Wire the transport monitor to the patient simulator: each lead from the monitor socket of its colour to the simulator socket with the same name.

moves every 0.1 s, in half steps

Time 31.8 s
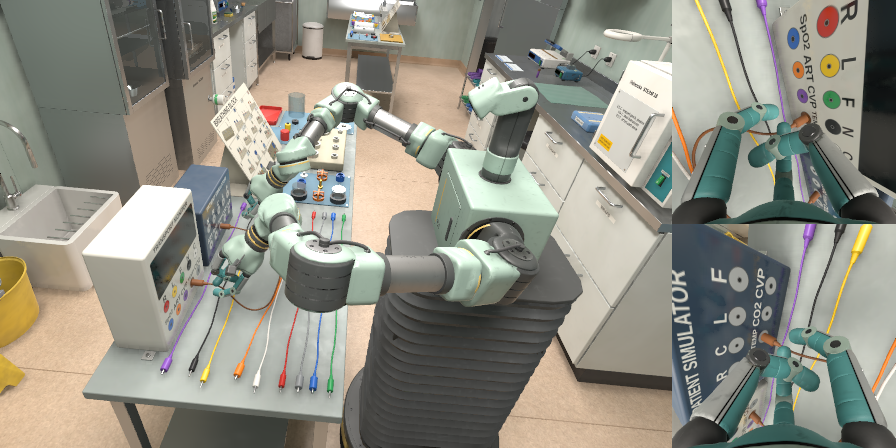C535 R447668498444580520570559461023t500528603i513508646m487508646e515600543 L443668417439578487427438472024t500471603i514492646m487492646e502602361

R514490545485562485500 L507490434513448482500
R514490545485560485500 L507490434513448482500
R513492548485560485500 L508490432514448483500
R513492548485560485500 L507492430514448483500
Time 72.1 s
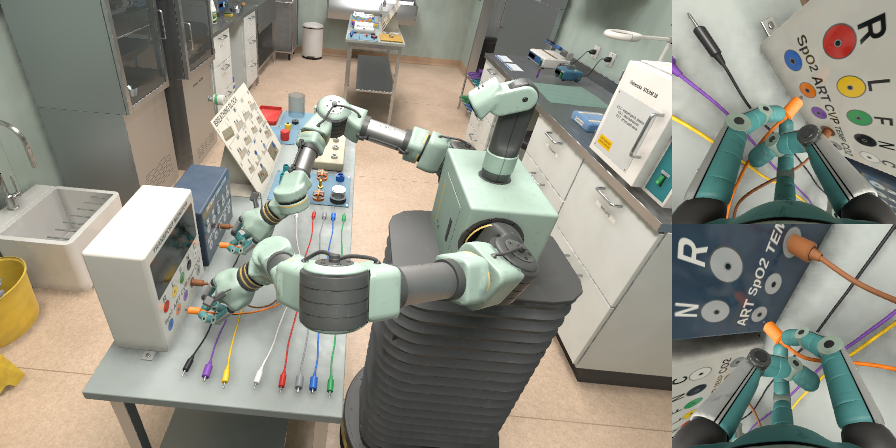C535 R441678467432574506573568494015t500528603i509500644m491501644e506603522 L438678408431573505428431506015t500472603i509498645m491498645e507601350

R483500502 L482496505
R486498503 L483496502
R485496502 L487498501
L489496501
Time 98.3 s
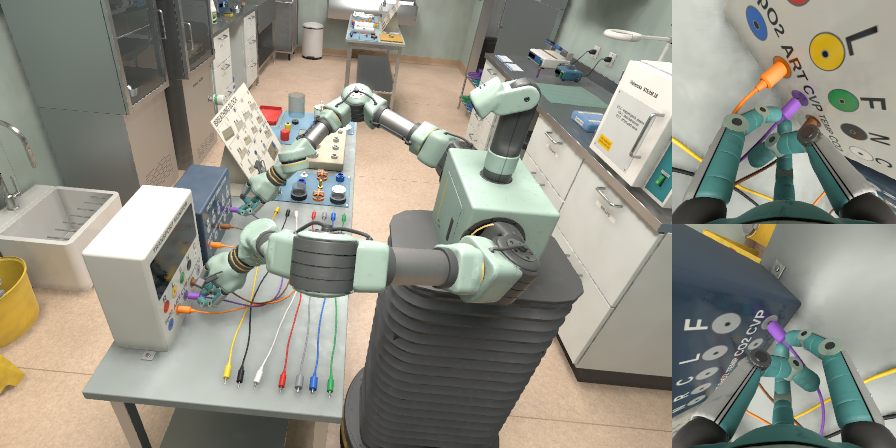C535 R439677511433574499574567501016t500528602i509506646m491503645e523604557 L433677420436576506424436507017t500471603i509493646m492495645e503598363

R467488502m515495492 L467488498i486507492m514506492
R467490502 L464488497499500503500m514508492
R471488502i487492492m515492491 L467488498i487510492m514509492
R477490504i486491492m515491491 L471490498
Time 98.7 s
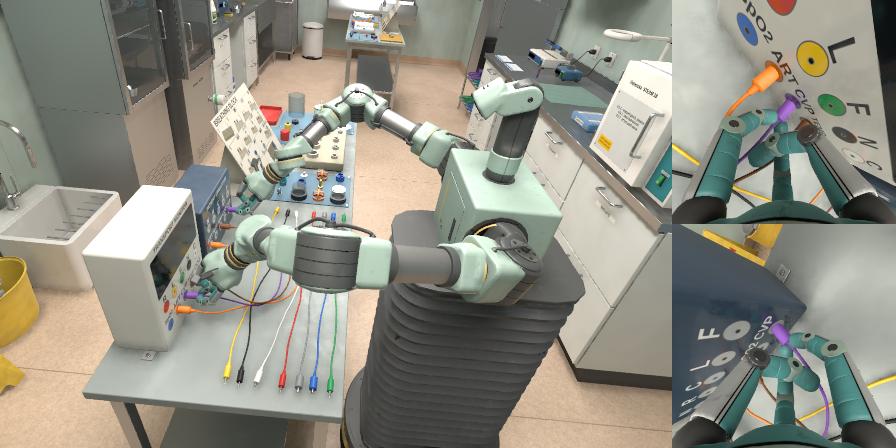C535 R437676511433574499574567501021t500528602i508511646m490509646e522604555 L431676420436577506423436507022t500472603i509488646m491491646e502598365

R488498502 L485500497i487511492
R499504503 L500506496
R508506502 L507508496
R512504500 L511508496
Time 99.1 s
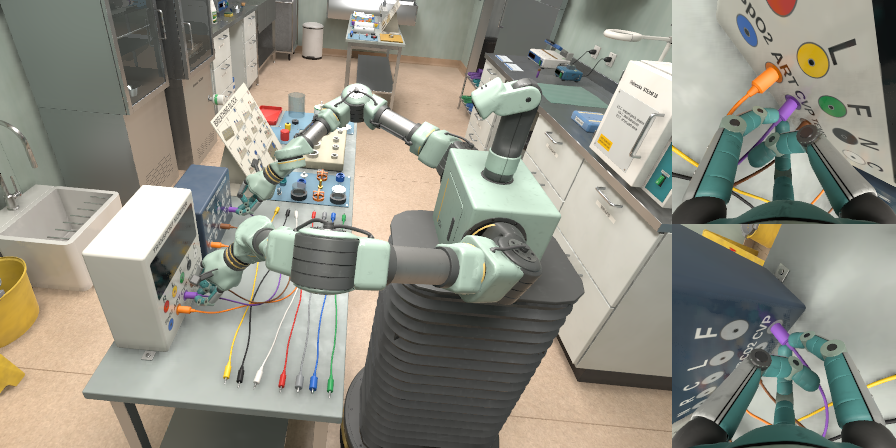C535 R437677511433574499574567501019t500528603i508509646m490506646e523604556 L432677420436577506424436508019t500471603i509491646m491494645e502598364

R509500500 L510502497
hold
Li486504493m514503493
hold
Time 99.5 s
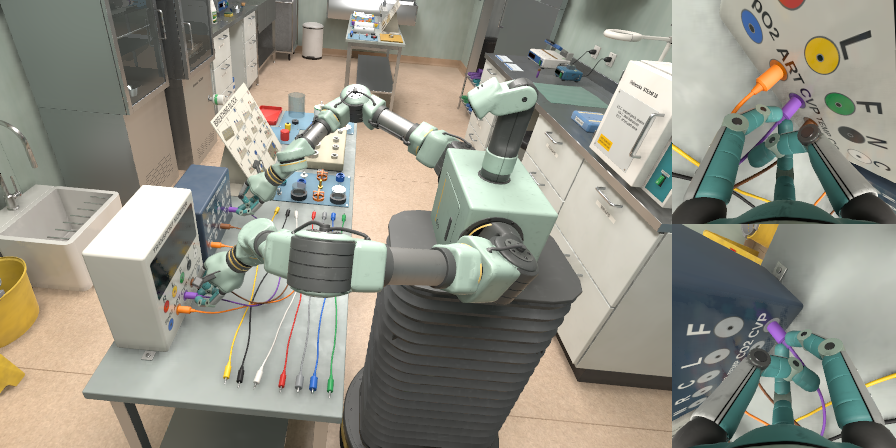C535 R438677511433574499574567501016t500528602i508505646m491502645e523605557 L432677420436576506424435507016t500471603i510495646m492497645e503598363

Li486503493
Li504498500m497497499
Li507496500m487492499
Li509495499m487493498
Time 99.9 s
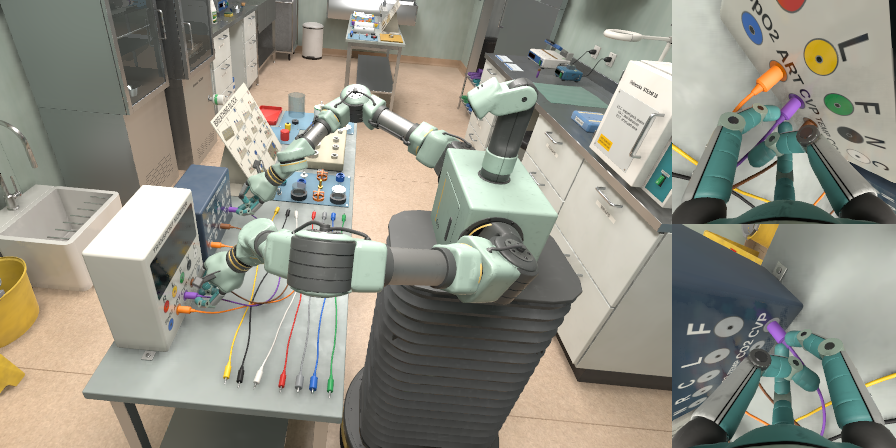C535 R438677511432574499574568501016t500528603i508505646m491502645e524605557 L432677420435576506424435507024t500471603i513492646m485493644e503598363

Li505497500m489494499
Li500500501m500499502
Li497502501m505502503
Lm507502503
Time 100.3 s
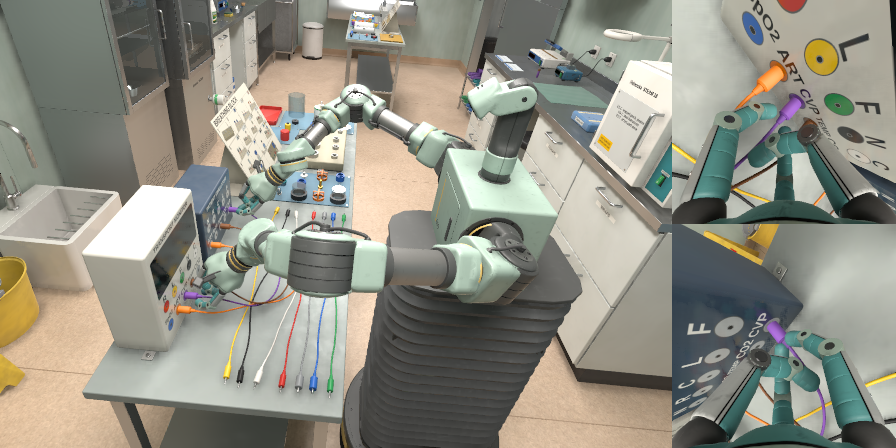C535 R438677511432574499574568501016t500528602i508505646m491502645e524605557 L432677419435576506424435507028t500471603i515491646m482491646e503598363

R503496501
hold
Lm502501500
hold
hold
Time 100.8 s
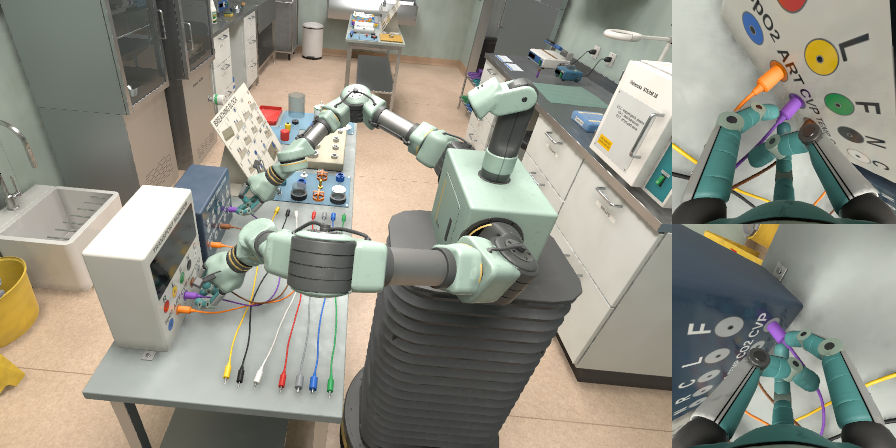C535 R438677511432574499574568501016t500528603i508505646m490502645e524605558 L432677419435576506424435507024t500471603i514492646m487492646e503598363

Ri504503500m497502500
Ri510506500m490506500
Ri513508499m487508499
Ri508505500m489507499
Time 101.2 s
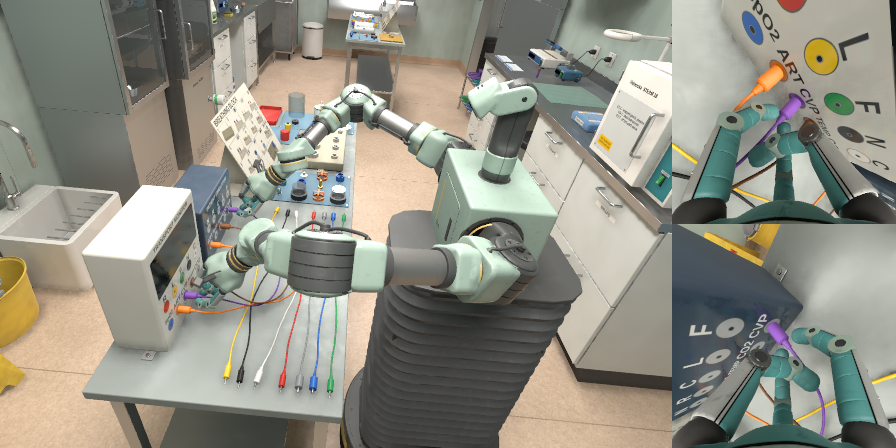C535 R438677512432573499573568501031t500528602i518511645m481508644e524605558 L433677420435576506424435507024t500471603i514492646m487492646e503598363

R503498498i500499501m500502501
Ri495497501m506499502
Ri495496501m507498502
Rm505498501
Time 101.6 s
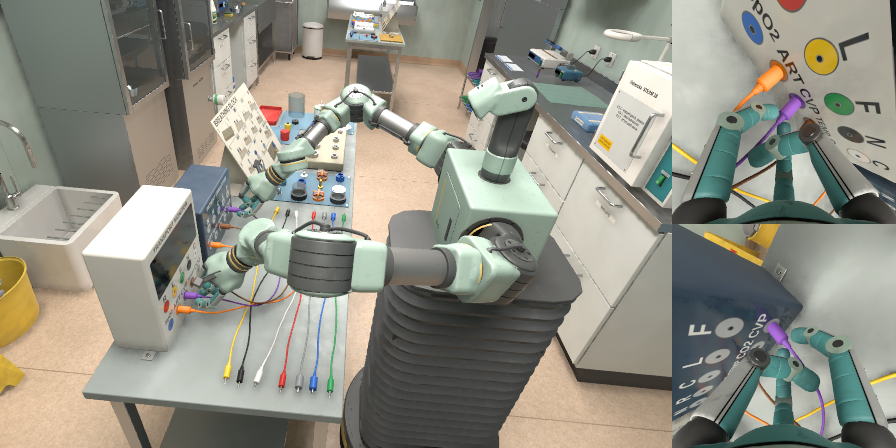C535 R438677512432574499574568501026t500528602i515509647m484508647e524605558 L432677420435576506424435507024t500471603i514492646m487492646e503598363

Rm503499500
hold
hold
R522482499500504500500e501486497 L519482494500494500500
R543468499500512500500e511468503 L540466489500488500500
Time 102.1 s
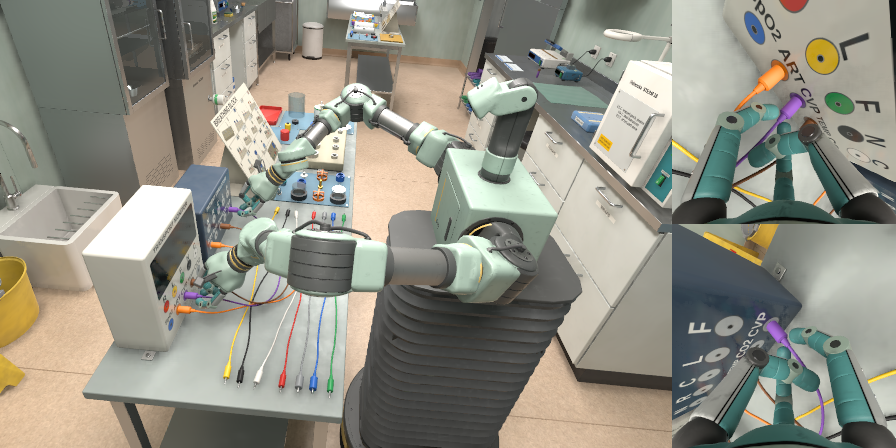C535 R439676512432574500574568500024t500528602i514508647m486508647e524604558 L434676419435576505424435506024t500471603i514492646m487492646e503598363

R569452501501526502500 L567452481500474500500
R582452500501538502500 L582452475501462502500e517446506
R587460500500552500500 L585460467499450503500
R582472500500560500500 L580472463499444503500
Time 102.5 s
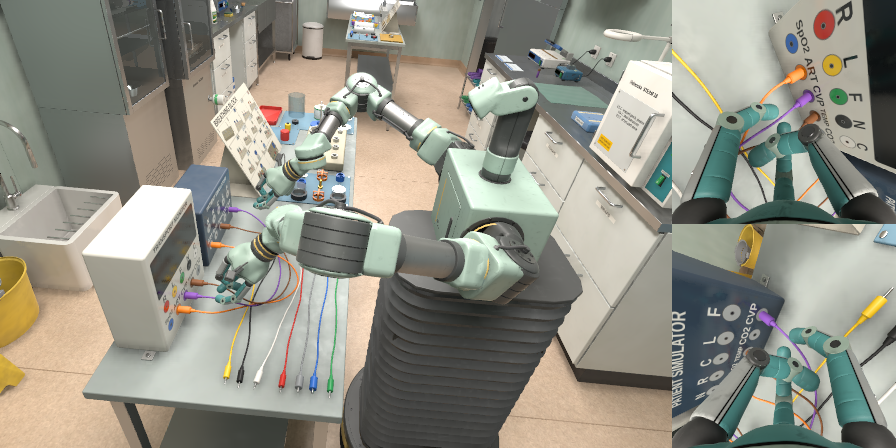C535 R453669512434573516571568482024t500528603i514508647m486508646e526596558 L447668414435575490426434489024t500472603i514492646m487492646e506588362

R576484501502564499500 L574484461498438501500
R571490500502564499500 L570490461500436500500
R570492498502564499500e464470431 L568492462498436501500
R571492500500566500500 L568492462498436501500
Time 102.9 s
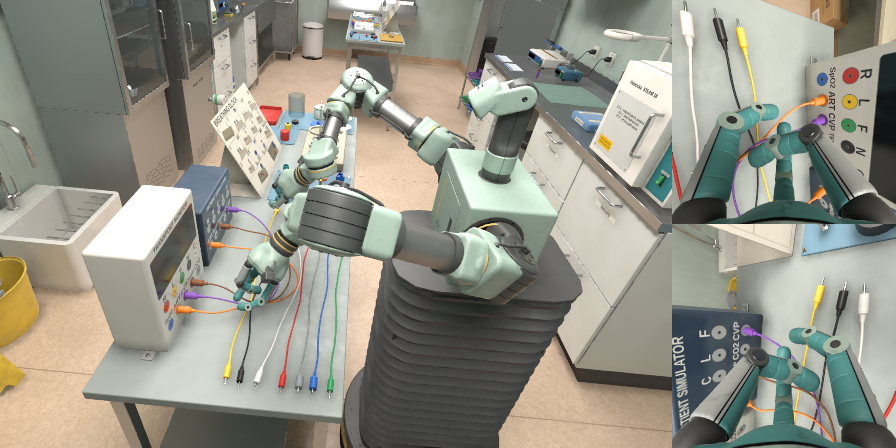C535 R466667513445573540559568457024t500529602i514508647m486508646e522590548 L459667407442575466436433462024t500471603i514492646m487492646e507583369

R573492501503566501500 L570492461498438501500
R573494503503566501500 L572494460498438501500
R573496501502564499500 L573496458498438501500
R574496502500564500500 L573498458498436501500e496500518
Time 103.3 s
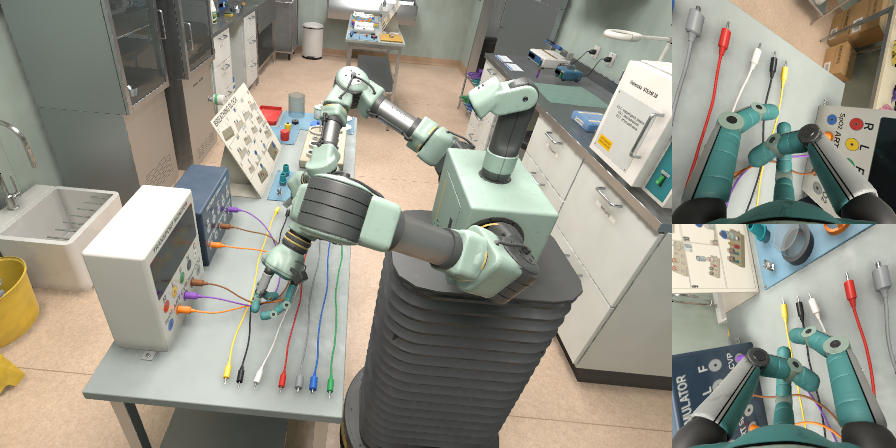C535 R479666514464573559538569438024t500528602i514508647m486508646e517587538 L472666399458574447455432442024t500471603i514492646m487492646e506582373

R577498503500564500500 L574500457497436499500
R578500505502564499500 L575500454497438499500
R574506505502562499500 L572506456497440499500
R568516503502560499500 L566516459498442501500
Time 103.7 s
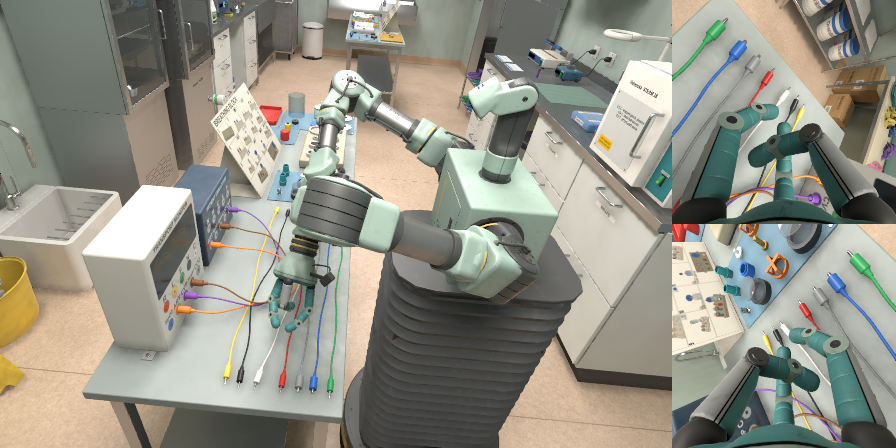C535 R493667515489572568512569429024t500528603i514508647m486508646e514589534 L485667390481573434480432430024t500471603i514492646m487492646e506582373

R557530503500552500500 L555530467498448501500
R545542503500546500500 L544542471497454499500
R532552505500538500500 L531552481497462499500
R523556504502532499500 L522556486499468498500
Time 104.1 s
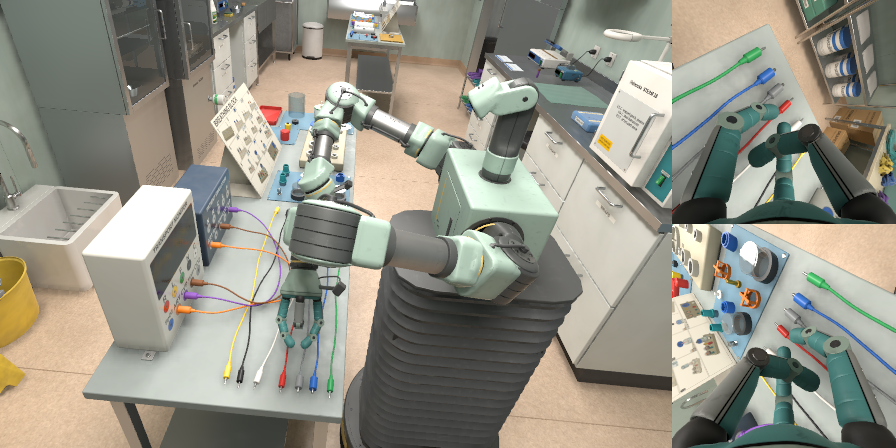C535 R501675516508572569492569429024t500528602i514508647m486508646e511597535 L493675386499572431499431428024t500471603i514492646m487492646e503590370

R514550501500526500500 L514550492500476500500
R509540500500518500500 L510540494500484500500
R504522500500510500500 L505524497500490500500
R503510501500504500500 L503510498500496500500
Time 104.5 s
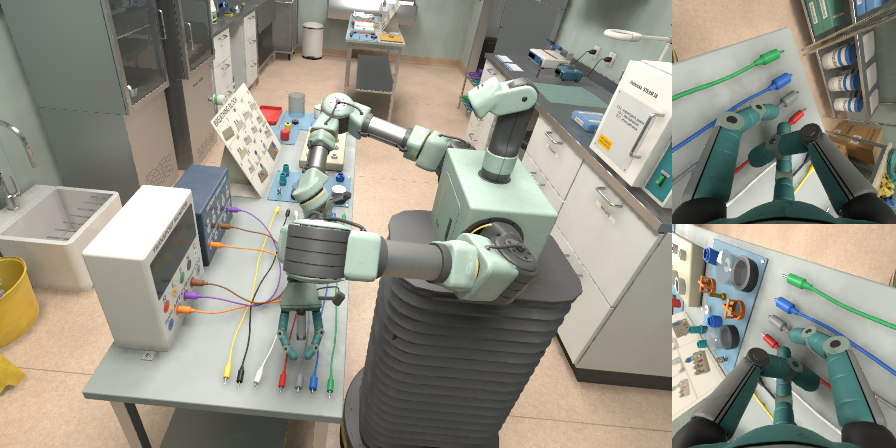C535 R502682516515572568485570430024t500528603i514508647m486508646e510605535 L494682385507572431506430428024t500471603i514492646m487492646e501598369

R503500501
hold
hold
R504512511 L506512485501508502500
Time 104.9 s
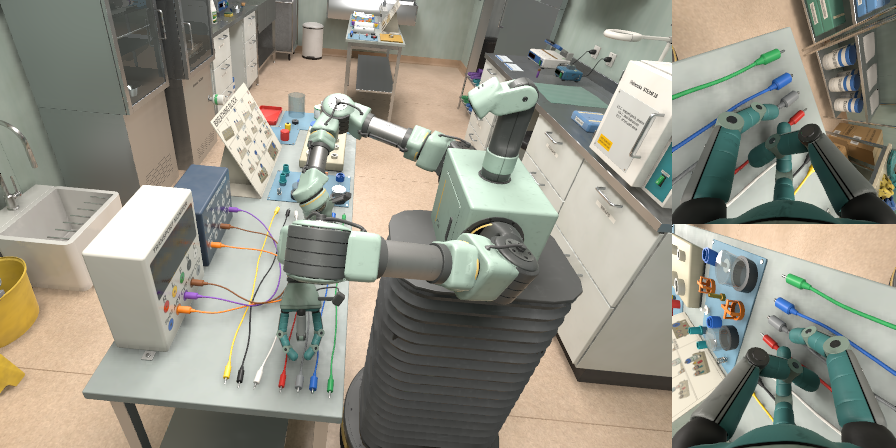C535 R502682516515572568484570430024t500529602i514508647m486508646e510606535 L494682385507572431506431428024t500471603i514492646m487492646e501598369

R508524523498502501500 L508524473501514502500
R509532529 L508532466500514500500
R508526527 L505526472
R506518519 L503518480
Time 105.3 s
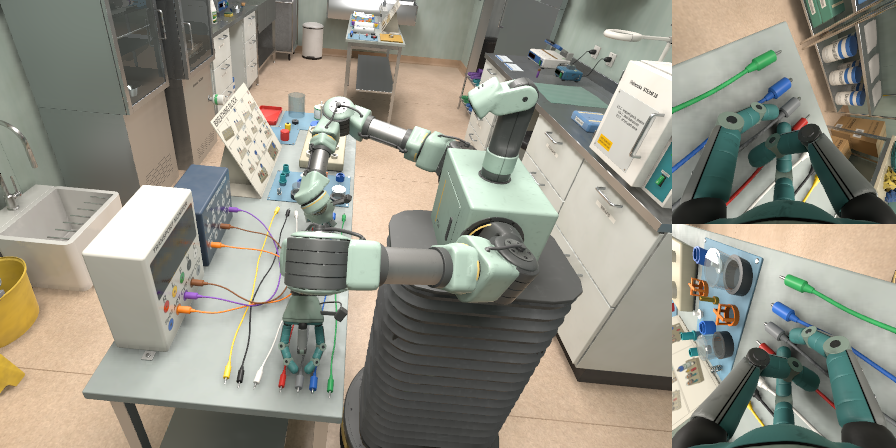C535 R503687520516572567483569430024t500528603i514508647m486508646e511609539 L495687379502572431501431428024t500472603i514492646m487492646e501601366

R505512513 L501512486
R504506507 L501506493
Ri500502501m500501501 Li499499501
Ri500504501m500503502 Li499498502m498498502
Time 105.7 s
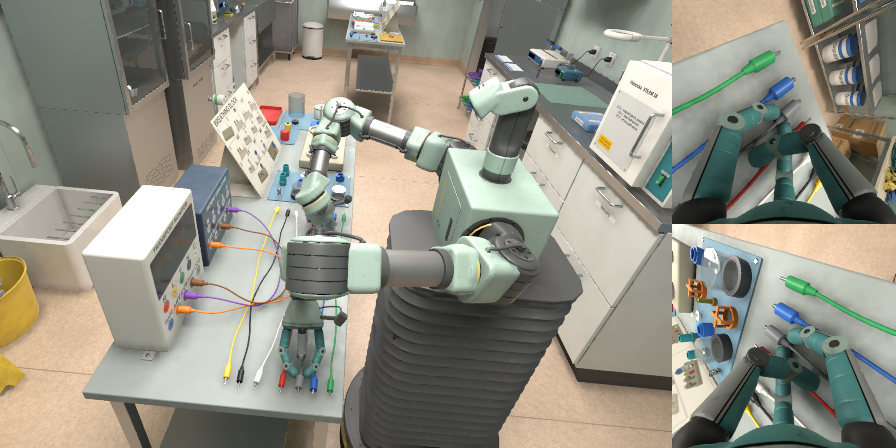C535 R504688521516572567483569430022t500528603i513506646m487506646e511610540 L495688378502572431502431428022t500471603i513494646m488494646e501602364

Ri501505502m499505503 Li500496503m498496503
Ri502507503m498507503 Li501495503m497495503
Ri502509503m497509503 L502502499i502493503m496493503
Ri503510503m496510503 Li498495501m500495502
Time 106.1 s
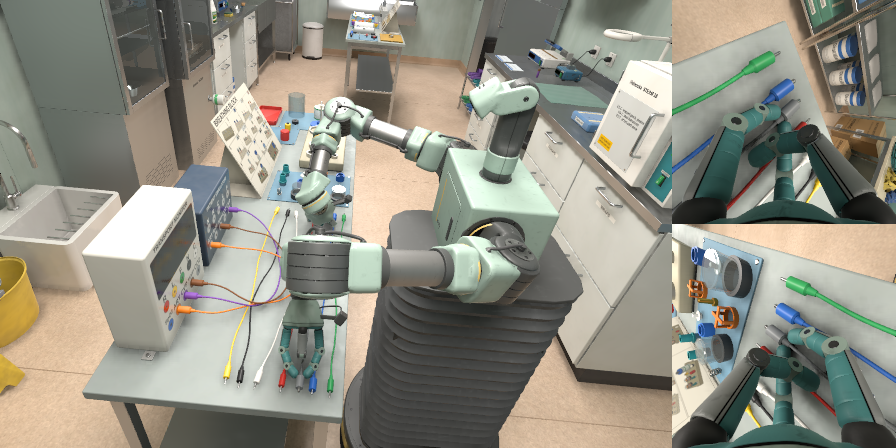C535 R504688522516572567483569430022t500528602i512507647m488507647e511610540 L495688378502572431502431428022t500471603i512494647m487493647e501602365

Li481508488m518508490
hold
Li485507490m515506491
Li486502493m514501493
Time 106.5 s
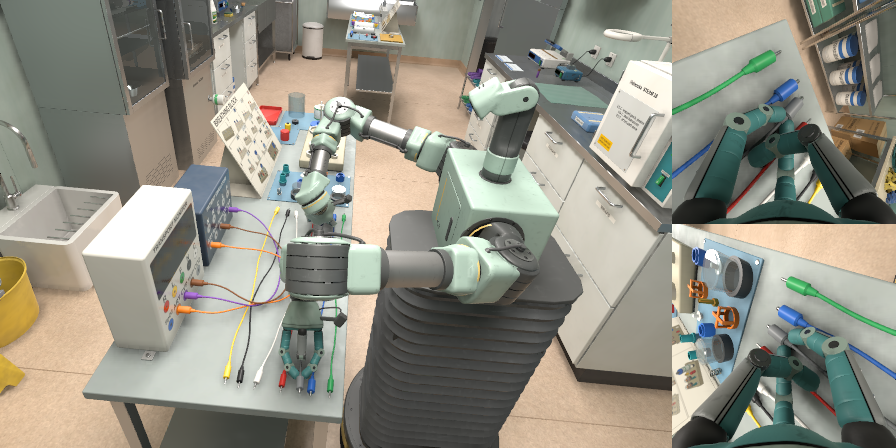C535 R504688522516572567483569430022t500528603i512507647m488507647e511610540 L495689378502572431501431428015t500471603i508498644m490498645e501602365

Li486500493
hold
hold
hold
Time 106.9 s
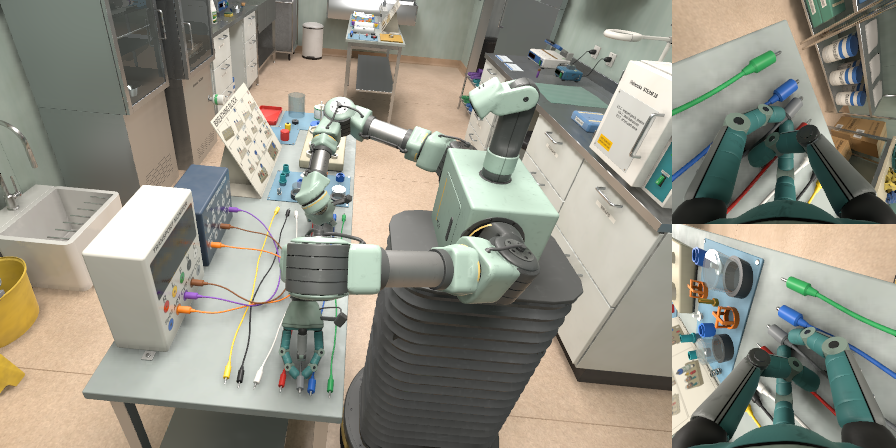C535 R504688522516572567483569430022t500528602i512507647m488507647e511610540 L495688378502572431501431428015t500471603i508498644m490498645e501602364

hold
hold
Ri493496499m507496499
Ri481489488m519489488
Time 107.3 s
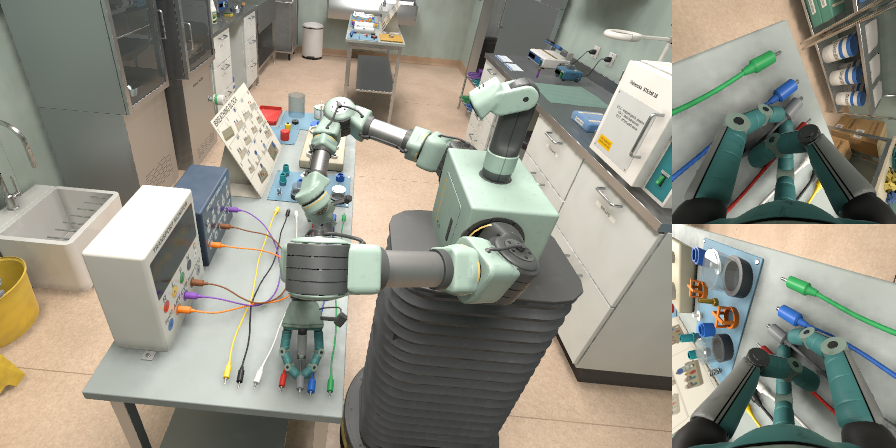C535 R504688522516572567483569430018t500528603i510506647m490505647e511610540 L495688378502572431501431428016t500471603i508498644m490498645e501602364

Rm518490488
Ri484494490m515494490
Ri485499493m514499493
hold
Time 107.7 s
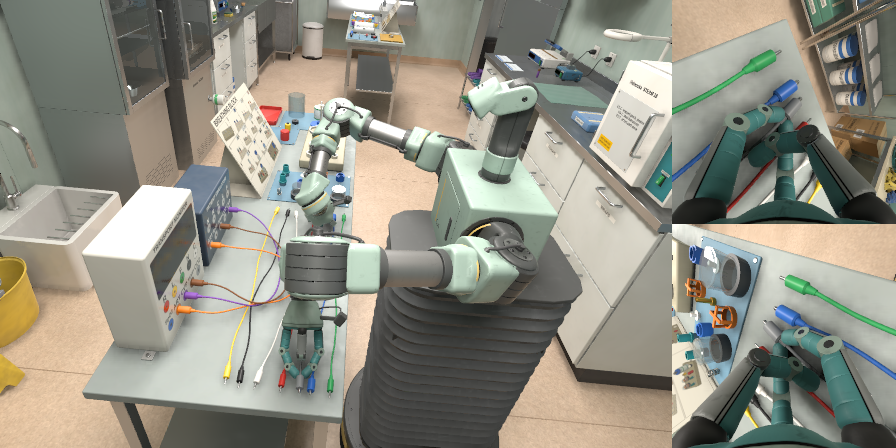C535 R504689522516572567484569430015t500528602i509501644m491500644e511610540 L495688378502572431501431428016t500472603i508497645m490497645e501602365

hold
hold
hold
hold
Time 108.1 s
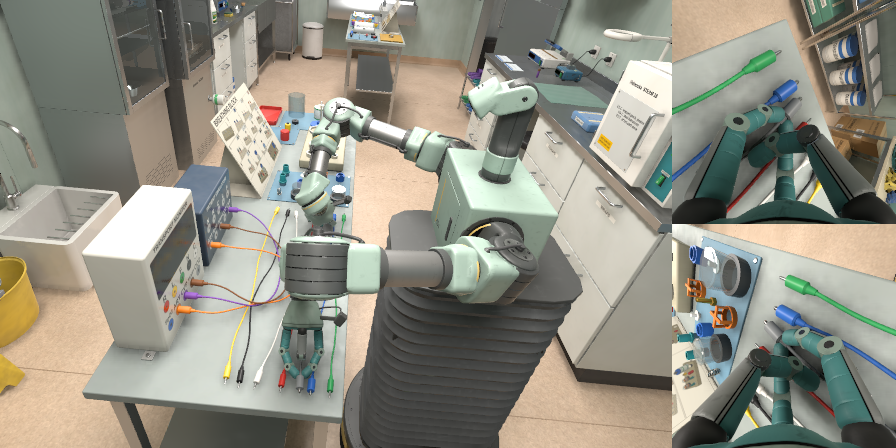C535 R504689522516572567484569430015t500528603i509501645m491501645e511610540 L495688378502572431501431428016t500471603i508497645m490497645e501602365

hold
R498474497 L497476504
R491450491501498502500 L490452508498502501500
R475420488501494502500 L476420514499508503500
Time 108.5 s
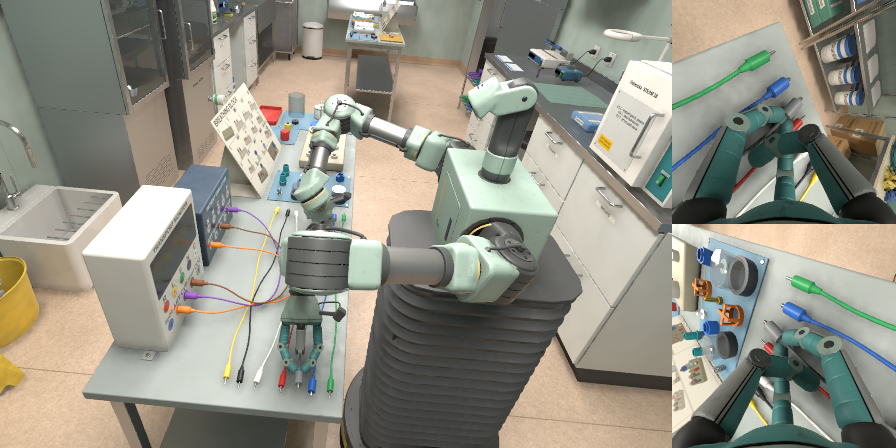C535 R502684521515572567484569430015t500528602i509501645m491501645e512608540 L493684379501572430501430428016t500471603i508497645m490497645e502600365

R462406485500486500500 L462406519501514502500
R436408483500472500500 L440408528500526500500
R417422482500458500500 L420424537500538500500
R410448481502448499500 L414450547498550501500
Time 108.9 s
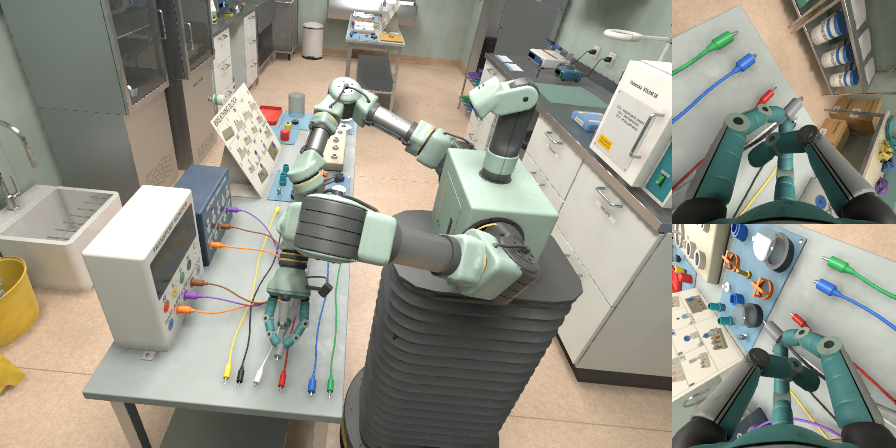C535 R490669518503572569496569428015t500528602i509501645m491501645e513594535 L482669384489572431489431429016t500471603i508497645m490497645e505587369

R417470482502442499500 L420470553500556500500
R430486481500440500500 L435486556498560501500
R441492485499440503500 L445492558500560500500
R448492485499440503500 L452492558501560502500
